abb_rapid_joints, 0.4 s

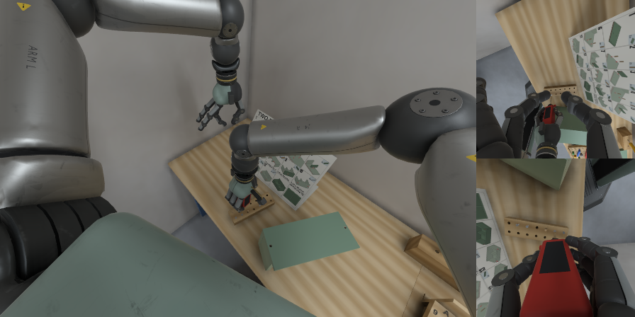R joints 101 -16 -115 90 -62 12 38, 396 145 186, -2 0 -100, -92 38 2, 35, tips 0 -27 144, 23 24 146, 0 26 147, -23 23 146. L joints 127 38 -127 94 -76 28 -87, 563 281 377, -1 0 -100, 67 -74 0, 16, tips 0 18 145, 23 -102 129, 0 -16 147, -23 -102 129. Torso joints 853. Base. Camera 126 36 774, 57 27 -77, 43 -90 0
T_ROB_R: MoveAbsJ [101.5,-15.6,-114.8,89.6,-61.9,12.1,38.2], vmax, fine, tool0;
T_ROB_R: g_MoveTo 35.2;
T_ROB_R: Set_thumb [0.0,-26.8,144.1];
T_ROB_R: Set_index [23.0,24.0,146.5];
T_ROB_R: Set_middle [0.0,26.1,146.5];
T_ROB_R: Set_ring [-23.0,22.7,146.3];
T_ROB_L: MoveAbsJ [127.4,37.5,-127.3,94.3,-75.7,28.0,-87.1], vmax, fine, tool0;
T_ROB_L: g_MoveTo 16.3;
T_ROB_L: Set_thumb [0.0,18.1,145.3];
T_ROB_L: Set_index [23.0,-102.2,128.9];
T_ROB_L: Set_middle [0.0,-15.9,146.8];
T_ROB_L: Set_ring [-23.0,-102.3,129.0];
Set_torso [852.6];
Set_base [0.0,0.0,0.0];

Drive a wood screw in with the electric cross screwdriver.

T_ROB_R: MoveAbsJ [101.2,-15.7,-115.0,89.4,-61.7,11.8,38.1], vmax, fine, tool0;
T_ROB_R: g_MoveTo 20.2;
T_ROB_R: Set_thumb [0.0,9.3,127.1];
T_ROB_R: Set_index [23.0,2.3,138.6];
T_ROB_R: Set_middle [0.0,2.2,138.5];
T_ROB_R: Set_ring [-23.0,1.8,138.3];
T_ROB_L: g_MoveTo 16.4;
T_ROB_L: Set_thumb [0.0,18.1,145.9];
T_ROB_L: Set_index [23.0,-101.6,129.3];
T_ROB_L: Set_middle [0.0,-16.0,146.7];
T_ROB_L: Set_ring [-23.0,-102.4,129.0];
